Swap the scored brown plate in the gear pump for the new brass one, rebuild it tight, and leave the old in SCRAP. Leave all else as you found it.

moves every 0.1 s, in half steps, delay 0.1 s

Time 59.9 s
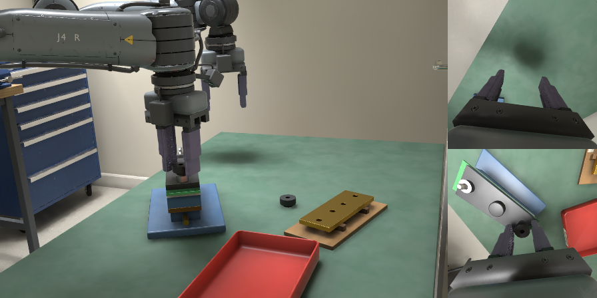C517 R476569449499600500564500423038e411505402 L496562535500600500599500511072e410506527

R500500500500608500500
R500500500500608500500
R500500500498608500500
R500500500498608500500
R500498500500608498500
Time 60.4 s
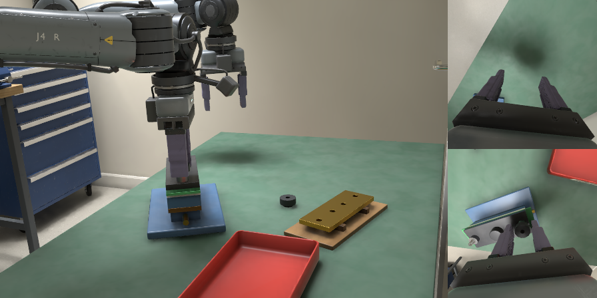C517 R476569449499600500476500403038e406503399 L496562535500600500599500511072e410506527

R500500500500608498500
R500500500500608500500
R500500500500608500500
R500500500500606500500
R500500498500608500500
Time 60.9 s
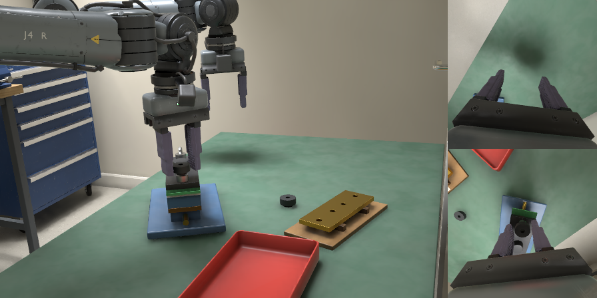C517 R476569449500600501402500482038e404502396 L496562535500600500599500511072e410506527

R502500500500608500500
R500500500500608500500
R500500500498608500500
R500500500498608500500
R502500500500608500500
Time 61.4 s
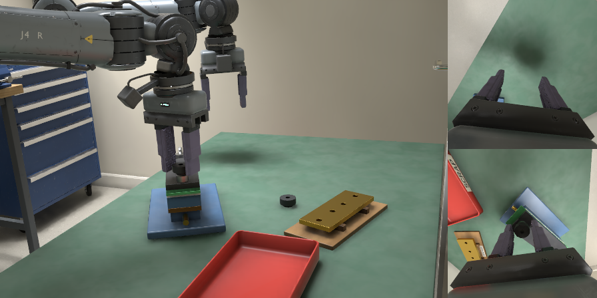C517 R476569449500600500427500569038e405502394 L496562535500600500599500511072e410506527

R500500500500608500500
R500500500500606500500e520506507
R500500498500608500500
R500500500500608500500
R500500500500608500500
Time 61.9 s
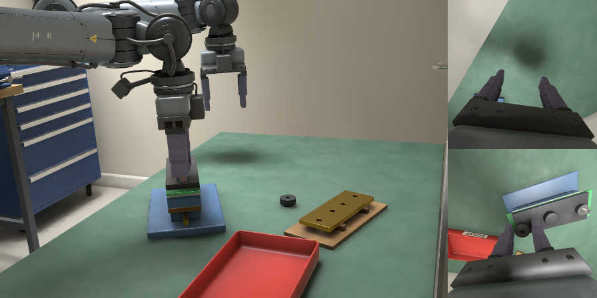C517 R476569449500600500522500597038e409504397 L496562535500600500599500511072e409506527

R500500500500608500500
R500500500500608502500
R500500500500608502500e524504507
R500500500498608500500e512502501
R500502498498608500500e504500496
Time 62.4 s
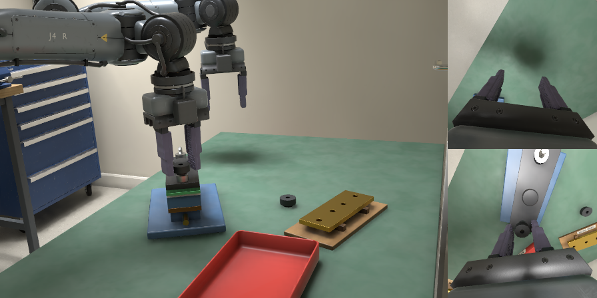C517 R476569449500600500595500530038e414505400 L496562535500600500599500511072e410506527

R500500500500608500500e500500500
R500500500500608500500e500500500
R500500500500608500500e498500498
R500500500500608500500e500500500
R500500500500608500500e500500502
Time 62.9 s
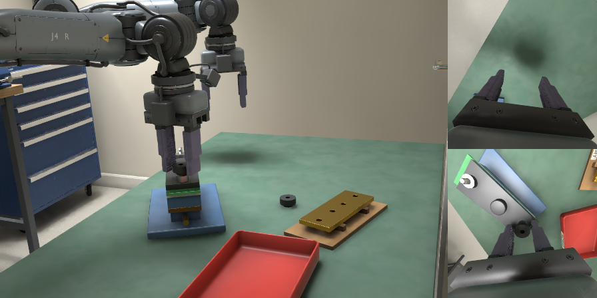C517 R476569449500600500575500433038e414505400 L496562535500600500599500511072e410506527

R500500500500602500500e500500504
R500500500500564500500
R500500500
hold
hold
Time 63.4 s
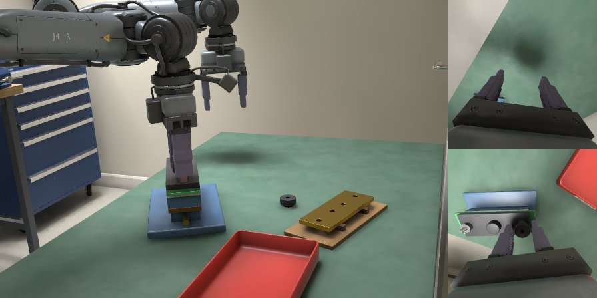C517 R476569448500600500525500403038e414505401 L496562535500600500599500511072e410506527

R500500500500500500462
hold
hold
hold
hold
hold
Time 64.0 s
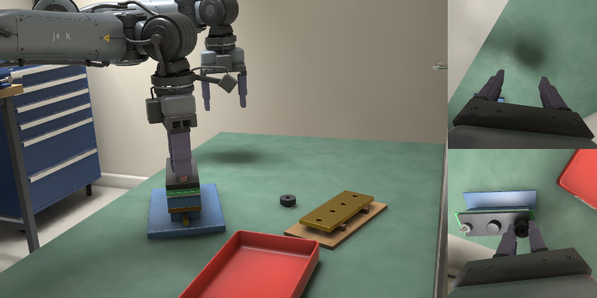C517 R476569449500600500525500403027e414505400 L496562535500600500599500511072e410506527

R500500500500492500500
R500500500500454500500
R500500500500412500500
R500500500500394500500
R500500500500392500500
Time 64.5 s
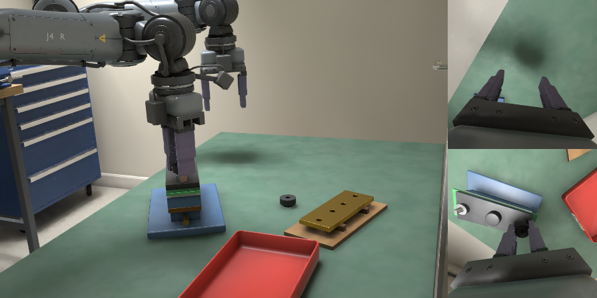C517 R476569449500600500572500430027e411504398 L496562535500600500599500511072e410506527

R500500500500392500500
R500500500500392500500
R500500500500392500500
R500500500500392500500
R500500500500392500500
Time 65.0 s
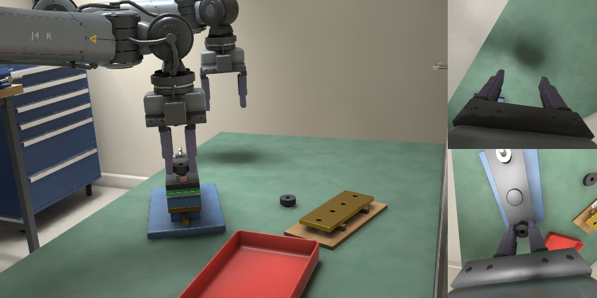C517 R476569449500600500596500527027e407503395 L496562535500600500599500511072e410506527

R500500500500392500500
R500500500500392500500
R500500500500392500500
R500500500500392500500
R500500500500392500500
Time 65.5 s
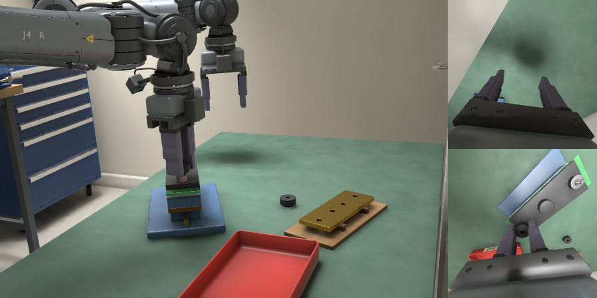C517 R476569449500600500526500597027e405502394 L496562535500600500599500511072e410506527

R500500500500392500500
R500500500500392500500
R500500500500392500500
R500500500500392500500
R500500500500390500500
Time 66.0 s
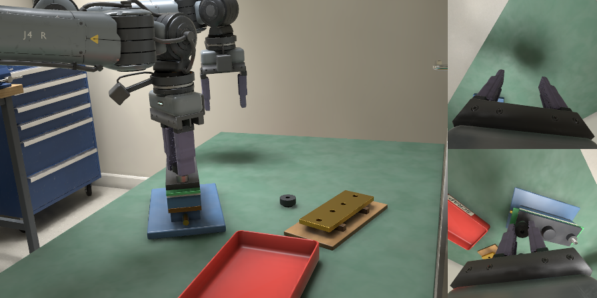C517 R476569449500600500430500571027e405503396 L496562535500600500599500511072e410506527

R500500500500390500500
R500500500500392500500e517506517
R500500500500392500500
R500500500500392500500
R500500500500392500500
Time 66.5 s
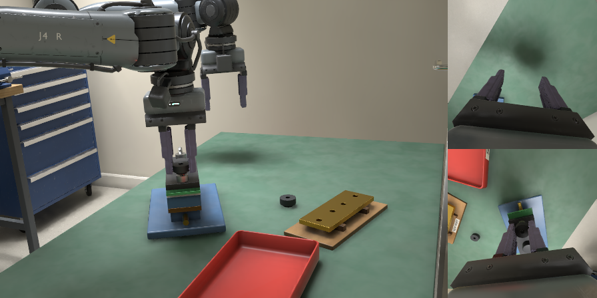C517 R476569449500600500406500465027e409504400 L496562535500600500599500511072e409506527

R500500500500392500500
R500500500500392500500e511504511
R500500500500392500500e502502504
R500500500500392500500e500500502
R500500500500392500500e500500500
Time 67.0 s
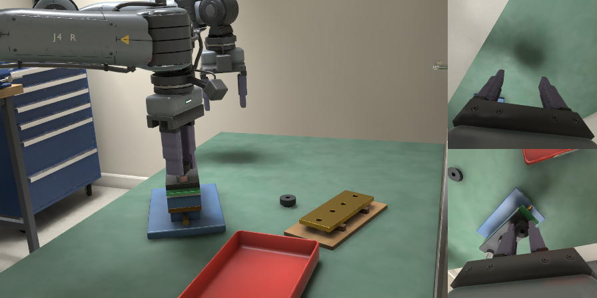C517 R476569449500600500472500404027e411505403 L496562535500600500599500511072e409506527

R500500500500392500500e500500500
R500500500500390500500e500500500
R500500500500390500500e500500500
R500500500500392500500e502500500
R500500500500400500500e504500502
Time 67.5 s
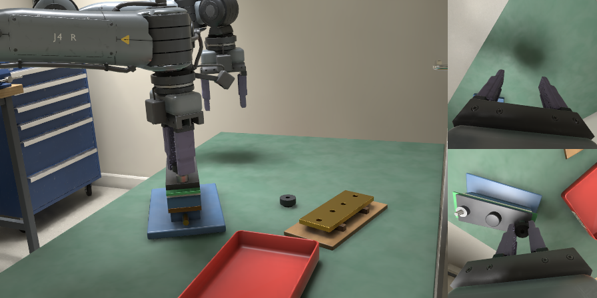C517 R476569449500600500568500427027e411505403 L496562535500600500599500511072e410506527

R500500500500436500500
hold
hold
R500500500500500500511
hold
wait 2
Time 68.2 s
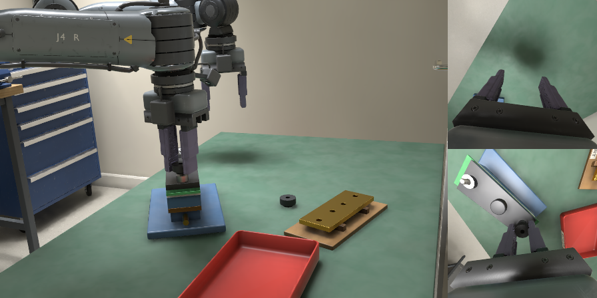C517 R476569449500600500586500449027e412505403 L496562535500600500599500511072e410506527

hold
hold
R500500500500508500500
R500500500500546500500
R500500500500586500500
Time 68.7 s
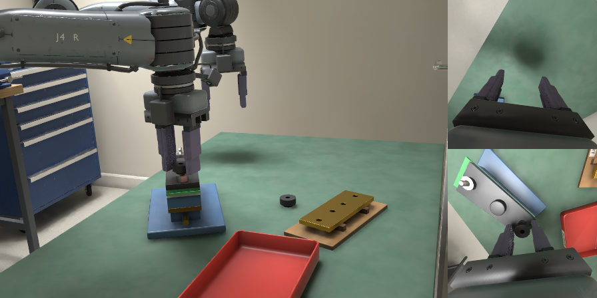C517 R476569449500600500577500437038e411505403 L496562535500600500599500511072e410506527

R498500500500606500500
R498500500500610500500
R500500500500608500500
R500500500500606500500
R500498500500608498500
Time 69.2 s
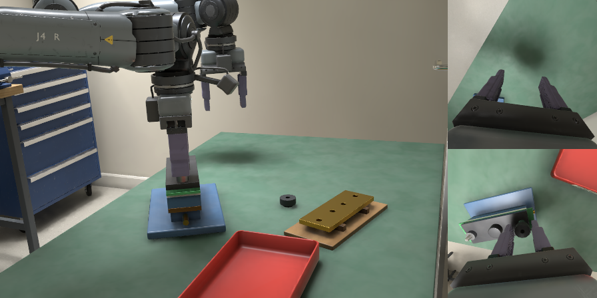C517 R476569449499600500476500403038e406503400 L496562535500600500599500511072e410506527

R502498500500608498500
R500500498500608500500
R500500500500608500500
R500500500500608500500
R500500500500608500500
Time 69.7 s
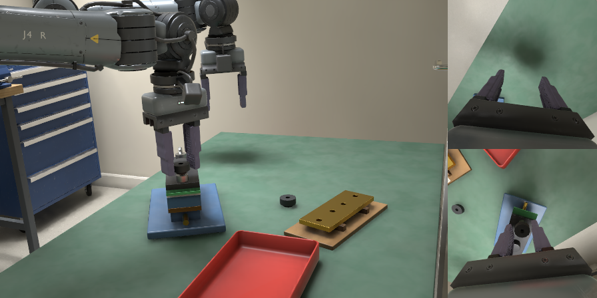C517 R476569449500600501404500472038e404502396 L496562535500600500599500511072e410506527

R500500500500608500500
R500500500500608500500
R502500500500608500500
R502500500500606500500
R500500500500606500500
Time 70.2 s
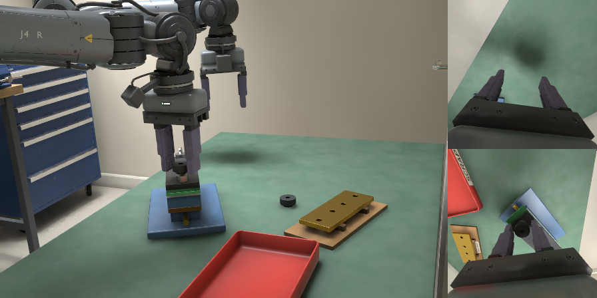C517 R476569449501600501420500561038e404502395 L496562535500600500599500511072e410506527

R500500500500608502500
R500502500500608502500
R500500500500608500500
R500500498498608500500e526506504
R500500498498608500500
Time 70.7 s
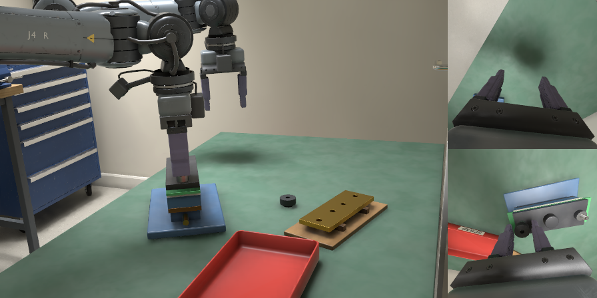C517 R476569448500600500512500599038e408503396 L495562535500600500599500511072e409506527

R500500502500608500500
R500500500500608500500
R500500500500608500500
R500500500500608500500
R500500500500608500500e512502503
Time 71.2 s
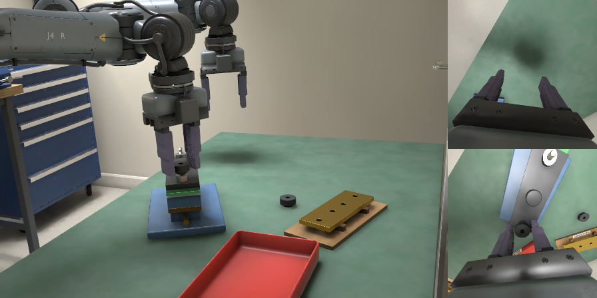C517 R476569449500600500592500540038e414505400 L496562535500600500599500511072e409506527

R500500500500608500500e504500494
R500500498500608500500e502500496
R500500500500608500500e500500500
R500500500500608500500e498500500
R500500500500608500500e498500500
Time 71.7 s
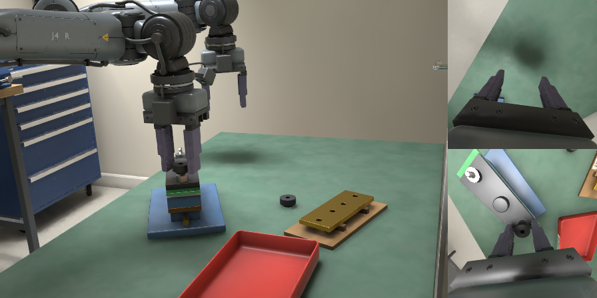C517 R476569448500600500575500433038e414505399 L496562535500600500599500511072e410506527

R500500500500608500500e500500502
R500500500500602500500e502502504
R500500500500564500500
hold
R500500500500502500500
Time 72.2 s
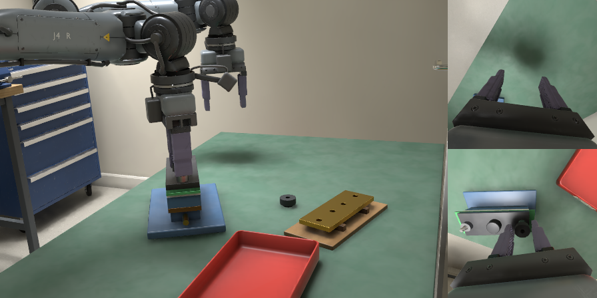C517 R476569449500600500524500403038e415505400 L496562535500600500599500511072e410506527

hold
R500500500500500500462
hold
hold
hold
hold
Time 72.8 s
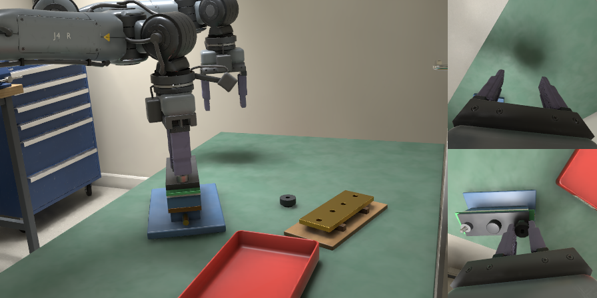C517 R476569449500600500524500403027e415505400 L496562535500600500599500511072e410506527

hold
R500500500500492500500
R500500500500456500500
R500500500500416500500
R500500500500400500500
R500500500500396500500
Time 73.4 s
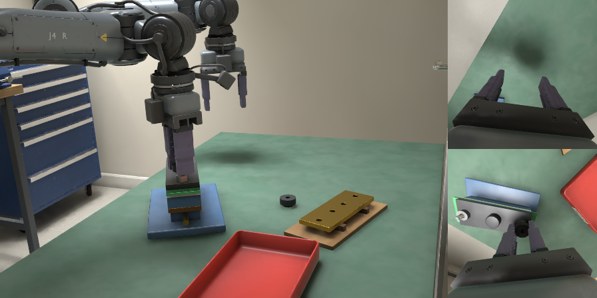C517 R476569448500600500562500422027e412504398 L496562535500600500599500511072e409506527

R500500500500396500500
R500500500500396500500
R500500500500396500500
R500500500500398500500
R500500500500398500500
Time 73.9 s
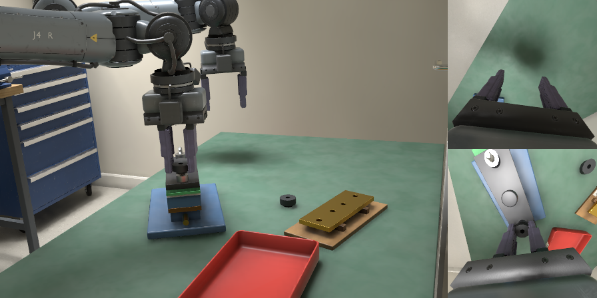C517 R476569448500600500599500510027e407503395 L496562535500600500599500511072e410506527

R500500500500398500500
R500500500500398500500
R500500500500398500500
R500500500500396500500
R500500500500396500500
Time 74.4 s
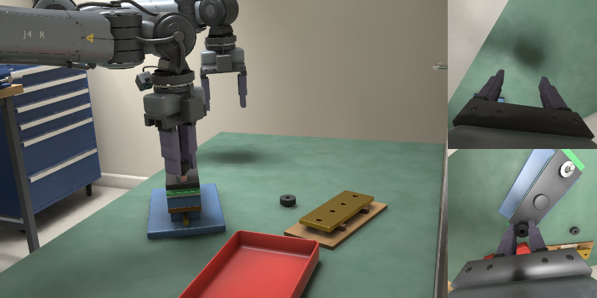C517 R476569449500600500546500589027e405502394 L496562535500600500599500511072e410506527

R500500500500398500500
R500500500500398500500
R500500500500396500500
R500500500500396500500
R500500500500398500500
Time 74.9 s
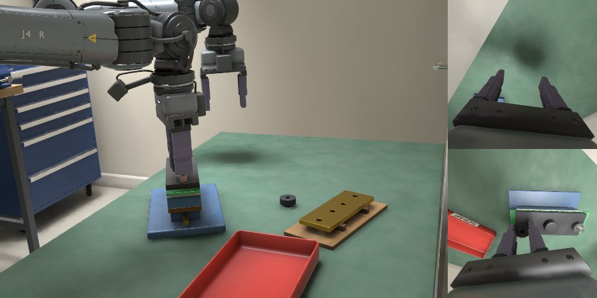C517 R476569449500600500442500582027e404502396 L496562535500600500599500511072e410506527

R500500500500398500500
R500500500500396500500
R500500500500396500500
R500500500500398500500
R500500500500398500500e519508517
